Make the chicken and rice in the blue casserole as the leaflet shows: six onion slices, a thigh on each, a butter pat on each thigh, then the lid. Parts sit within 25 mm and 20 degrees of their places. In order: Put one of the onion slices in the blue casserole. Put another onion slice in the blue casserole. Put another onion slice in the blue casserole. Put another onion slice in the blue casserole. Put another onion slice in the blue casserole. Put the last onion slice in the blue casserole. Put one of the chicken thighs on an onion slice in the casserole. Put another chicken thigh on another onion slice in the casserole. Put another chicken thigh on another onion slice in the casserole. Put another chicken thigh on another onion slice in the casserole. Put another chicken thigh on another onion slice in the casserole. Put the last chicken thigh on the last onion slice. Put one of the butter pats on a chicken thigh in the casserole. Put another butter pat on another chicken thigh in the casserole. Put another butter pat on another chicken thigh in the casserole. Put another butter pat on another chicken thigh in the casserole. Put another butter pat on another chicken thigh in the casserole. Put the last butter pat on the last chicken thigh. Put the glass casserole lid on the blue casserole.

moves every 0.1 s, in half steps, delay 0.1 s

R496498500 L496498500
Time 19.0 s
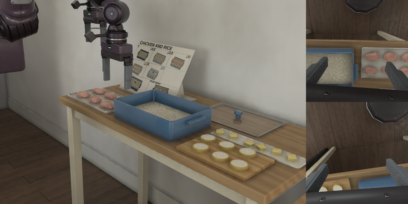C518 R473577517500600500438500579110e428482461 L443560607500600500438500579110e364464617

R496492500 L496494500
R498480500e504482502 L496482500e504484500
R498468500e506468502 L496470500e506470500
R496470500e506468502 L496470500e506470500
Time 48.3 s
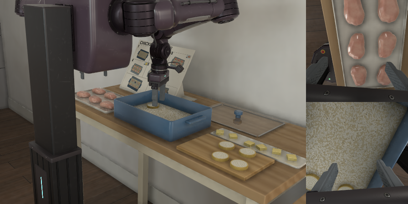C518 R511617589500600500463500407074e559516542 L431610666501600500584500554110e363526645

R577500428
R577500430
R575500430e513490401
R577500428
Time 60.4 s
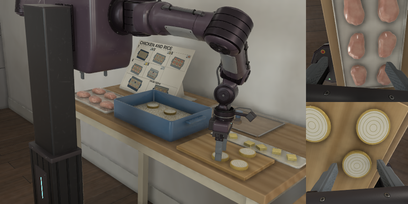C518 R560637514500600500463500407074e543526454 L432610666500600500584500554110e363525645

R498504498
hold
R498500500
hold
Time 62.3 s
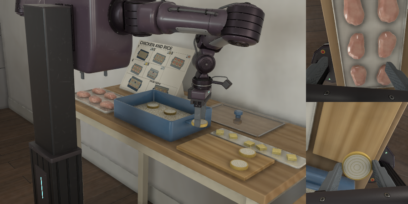C518 R542616539500600500463500407057e557524471 L432610666500600500584500554110e363525645

R436498581e542496631
R438498581e529484640
R438498583e515486639
R438500583e498484637 Le504500506
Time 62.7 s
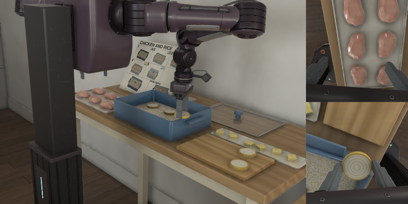C518 R528616557500600500463500407057e566522501 L431610666500600500584500554110e363525645

R438504581e484482634
R440508579e475496620
R440514579e466512611
R445526572
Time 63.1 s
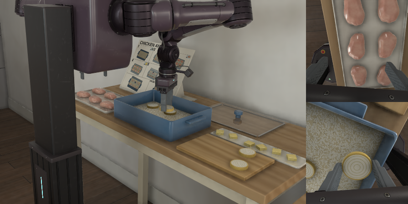C518 R515617577500600500463500407057e564519530 L431610666500600500584500554110e363526645

R451534564
R463542547
R476548532
R487546515
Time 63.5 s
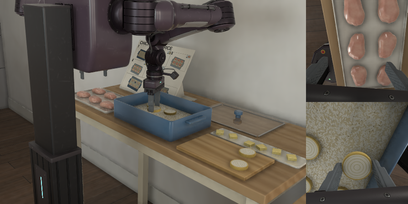C518 R504625591500600499463500407057e556526549 L431610666500600500584500554110e363525645

R496538502
R498526498
R500514498500500500518
R500506498
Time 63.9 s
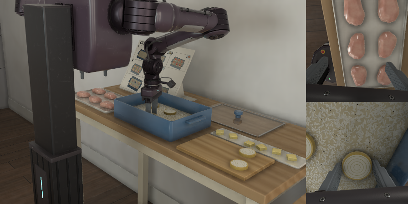C518 R502633594500600500463500407057e553531552 L431610666500600500584500554110e363525645

R500502498
hold
hold
hold
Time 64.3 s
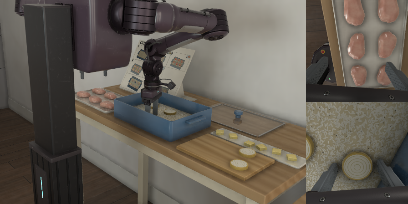C518 R502634594500600500463500407074e553532552 L431610666500600500584500554110e363525645

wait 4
R500500496
hold
R500498496
hold
hold
R500482496
R504464494e508472495
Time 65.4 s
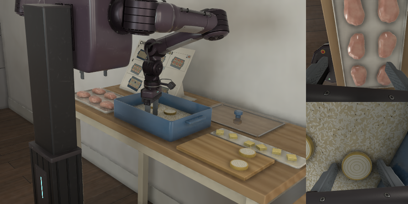C518 R502634594500600500463500407075e553532552 L431610666500600500584500554110e363525645

R519444483
R536434467
R554442450
R569460437
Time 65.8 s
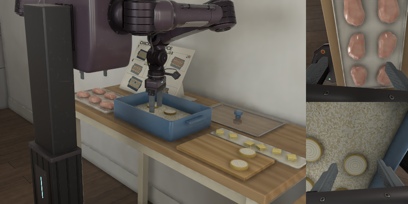C518 R508621589500600500463500407075e557524546 L431610666501600500584500554110e363525645

R577476430
R581486428500500500500e530478391
R579494430e520484392
R579496430e510488393
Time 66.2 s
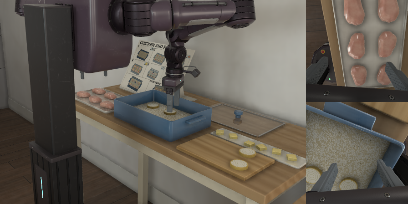C518 R525617574500600500463500407075e565518523 L431610666500600500584500554110e363525645

R581498430
R581500430
R579500428
R581500428
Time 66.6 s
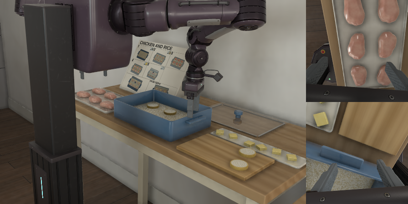C518 R543616559500600500463500407075e566517498 L431610666500600500584500554110e363525645

R581500428
R579500430
R579502430
R581504430
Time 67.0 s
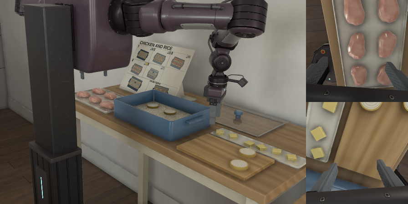C518 R561617543500600500463500407075e560519477 L431610666500600500584500554110e363525645

R579510430
R575518434
R568528441
R556536450
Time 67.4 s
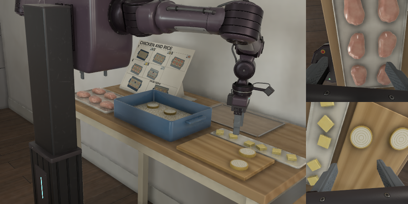C518 R579620528500600500463500407075e553522466 L431610666500600500584500554110e363525645

R534536469
R513528487
hold
R498502500
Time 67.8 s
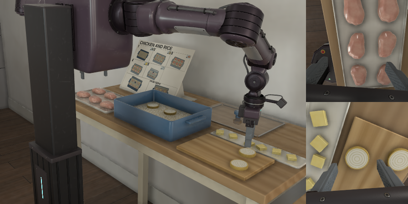C518 R585627522500600500463500407075e553523465 L432610666500600500584500554110e363525645

hold
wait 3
R498498500
hold
hold
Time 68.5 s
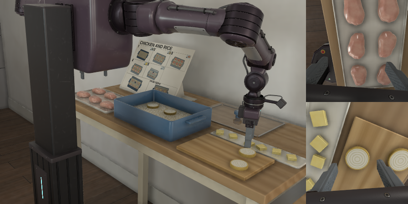C518 R585627523500600500463500407075e553523465 L431610666500600500584500554110e363525645

hold
R496512498
R496528498
R498538498
R498540498
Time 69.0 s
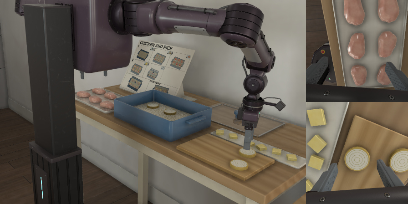C518 R585630523500600500463500407075e554524467 L431610666500600500584500554110e363525645

R498530498
R498516500502500500479
R498508498
hold
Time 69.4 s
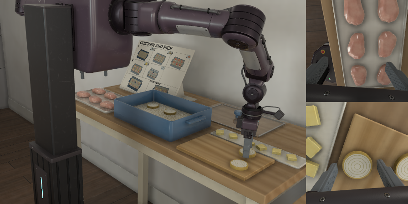C518 R585637523500600500463500407075e555525469 L432610666500600500584500554110e363525645

hold
hold
hold
hold
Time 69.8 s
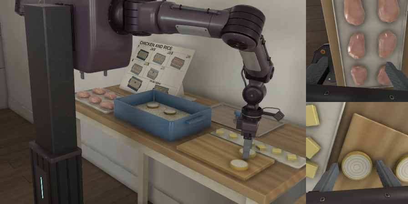C518 R585638523500600501463501407063e555525469 L431610666500600500584500554110e363525645

hold
R498482498
R496460502
R485436517
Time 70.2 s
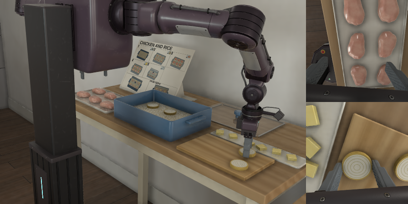C518 R585636523500600501463500407056e555525468 L432610666500600500584500554110e363525645

R475420536498500500500
R462428559
R450448578
R442466587
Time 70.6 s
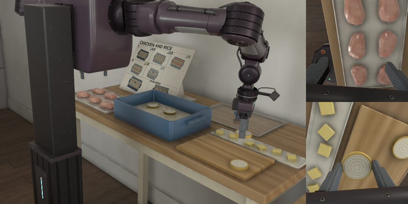C518 R580621530500600500463500407056e555523468 L431610665500600500584500554110e363525645

R441478591
R441488591
R441494591e533490590
R441498591
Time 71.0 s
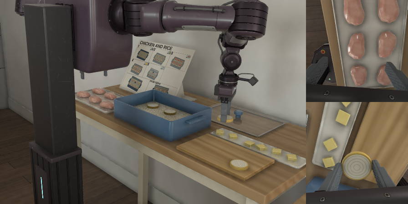C518 R567616551500600500463500407056e562521482 L431610666500600500584500554110e363525645

R441498591
R441498591
R442498589e506500602
R446500580e499500594
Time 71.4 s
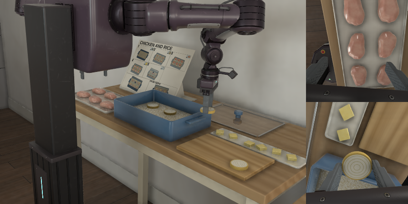C518 R556616569500600499463500407056e567521504 L431610666500600500584500554110e363525645

R453502570e492506585
R462512557e491512571
R471528544e488520557
R482550525e489526545
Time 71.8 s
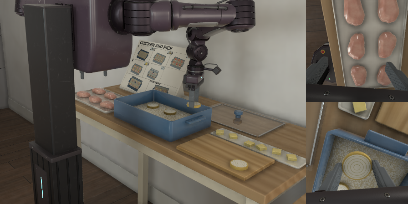C518 R544617588500600499463499407056e566522523 L431610666500600500584500554110e363525645

R491564513
R496558504
R500546498
R500528498
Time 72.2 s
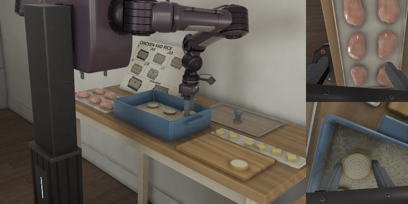C518 R541630593500600499463499407056e564528530 L431610666500600500584500554110e363525645

R500516496502500498518
hold
R500502496
hold
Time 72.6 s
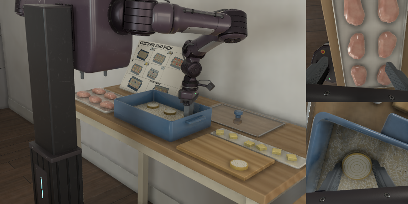C518 R541634593501600500463500407061e563531531 L431610666500600500584500554110e363525645

hold
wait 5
R502500496
hold
hold
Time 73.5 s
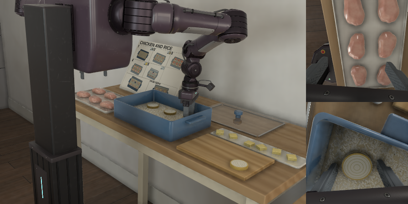C518 R541634593501600500463500407074e563531531 L431610666500600500584500554110e363525645

hold
R500482496
R500462494500500502500
R503438486
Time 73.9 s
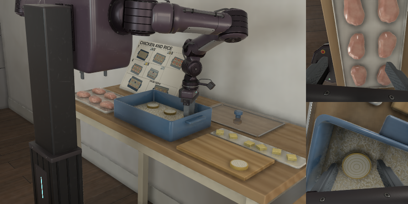C518 R541632592500600500463500407074e563530530 L431610666500600500584500554110e363525645

R508420473
R516422449
R525434428e511448427
R529454412e504448419
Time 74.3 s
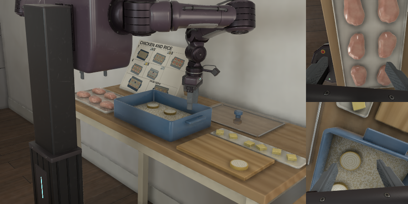C518 R544616585500600501463500407074e566523521 L431610666501600500584500554110e363525645

R531468403
R531482401
R533490401
R533496399
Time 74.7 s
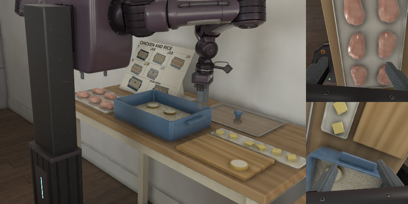C518 R551610564500600501463501407074e566516498 L431610666501600500584500554110e363526645

R533498399
R533498399
R533500399
R533502399
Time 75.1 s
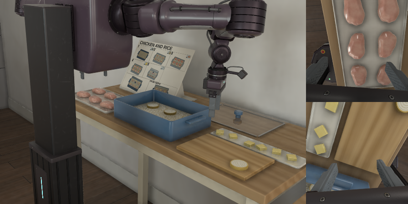C518 R558609542500600501463500407074e558519474 L431610666500600500584500554110e363526645

R533504401
R533508401
R533516401
R531526405
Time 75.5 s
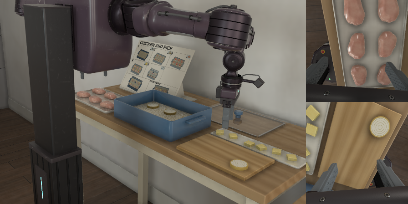C518 R566611520499600501463500407074e543525454 L431610666500600500584500554110e363526645

R528538414
R523552430
R516560451
R508548473
